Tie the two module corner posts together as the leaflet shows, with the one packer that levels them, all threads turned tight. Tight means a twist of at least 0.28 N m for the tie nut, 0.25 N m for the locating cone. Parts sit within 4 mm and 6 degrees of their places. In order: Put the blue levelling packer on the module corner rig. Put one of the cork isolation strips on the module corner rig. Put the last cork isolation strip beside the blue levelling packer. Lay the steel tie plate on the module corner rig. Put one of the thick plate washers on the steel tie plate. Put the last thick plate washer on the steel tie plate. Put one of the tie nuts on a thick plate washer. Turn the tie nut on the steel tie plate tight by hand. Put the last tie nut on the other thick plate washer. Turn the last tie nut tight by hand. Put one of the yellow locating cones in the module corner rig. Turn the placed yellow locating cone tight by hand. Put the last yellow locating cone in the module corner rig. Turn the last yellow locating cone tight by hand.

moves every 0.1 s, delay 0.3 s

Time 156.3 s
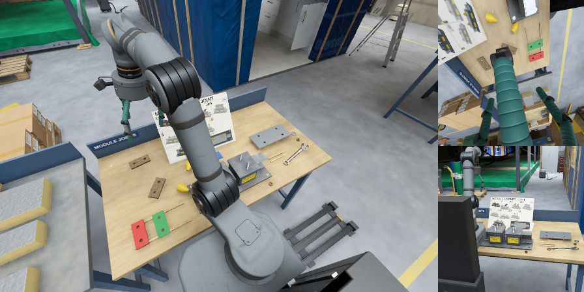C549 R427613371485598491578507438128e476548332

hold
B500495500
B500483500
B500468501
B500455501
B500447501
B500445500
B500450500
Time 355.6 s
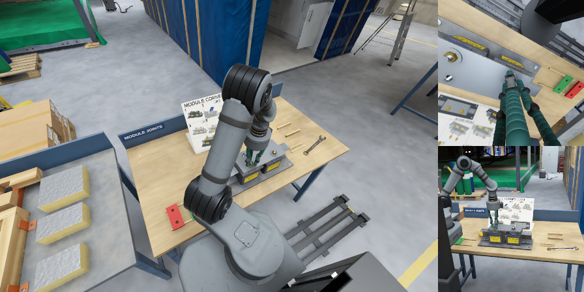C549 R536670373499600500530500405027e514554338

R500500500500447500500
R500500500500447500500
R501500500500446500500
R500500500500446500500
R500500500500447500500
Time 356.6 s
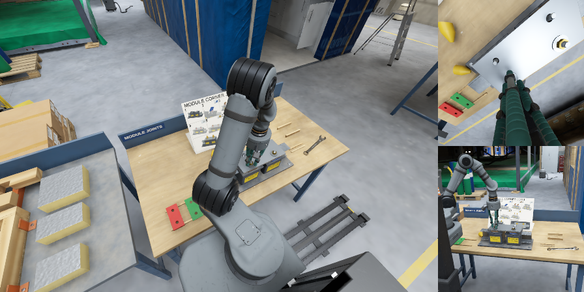C549 R536670373499600500578501562027e516551340

R500500500501447500500
R499500499501447500500
R500500500500450499500
R501501500500469499500
R500500500500490500500
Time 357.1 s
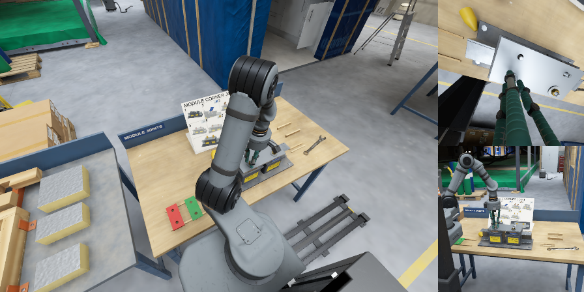C549 R536670373499600500489500599027e517550340

hold
hold
R501500500500523500483
R500500500500546500500
R499500500500553500500
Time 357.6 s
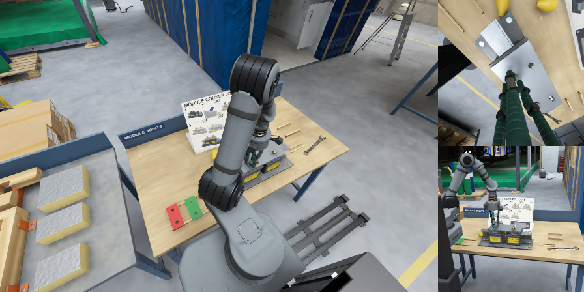C549 R536670373499600500444500583027e518550341

R500500500500554500500
R500501500500554501500
R500500500500554501500
R500500500500554501500
R500500500500554500500
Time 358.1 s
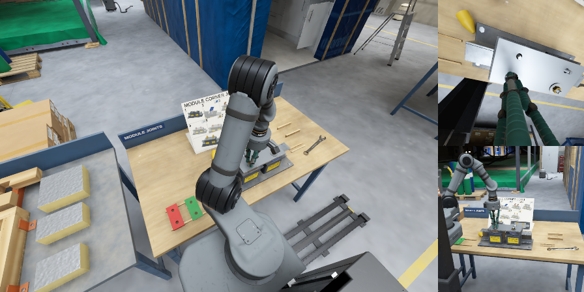C549 R536670373500600500516500599019e517551340

R500500500500554501500
R500500500500554501500
R500500500500554501500
R500500500500554500500
R500500500500554500500
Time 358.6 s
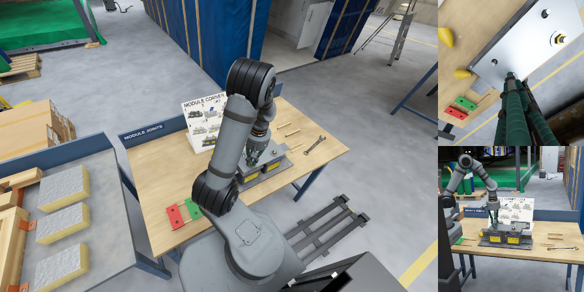C549 R536670373499600500596501527018e516552339

R500500500500554501500
R500500500500554501500
R500500500500554501500
R500500500500554500500e497505498
R500500500500554500500
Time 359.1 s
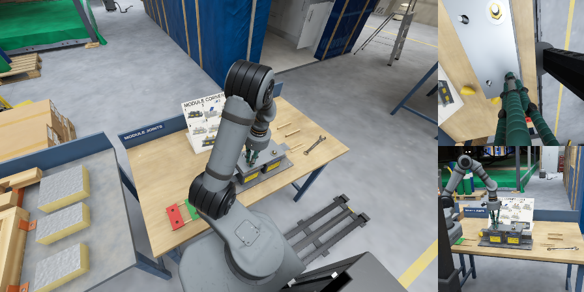C549 R536670373499600500580501439018e515552339

R500500500500554500500
R500500500500554500500
R500500500500554500500
R500500500500553500500
R500500500500553500500
